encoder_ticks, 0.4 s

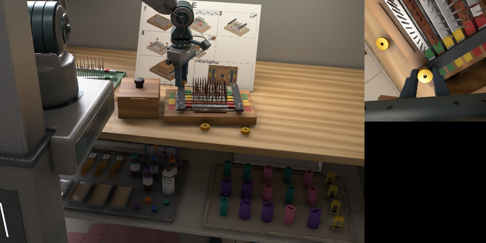R joints -11 71 -58 101 75 56 -151, 512 -249 67, 0 0 -100, -94 33 0, 26. Torso joints 585. Base. Camera -883 -465 716, 86 13 -49, 16 -99 2
1925,2859,1392,3201,2902,2683,332,26,585,0,0,2048

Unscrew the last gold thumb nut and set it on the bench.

1924,2863,1389,3197,2898,2691,319,36,585,0,0,2048
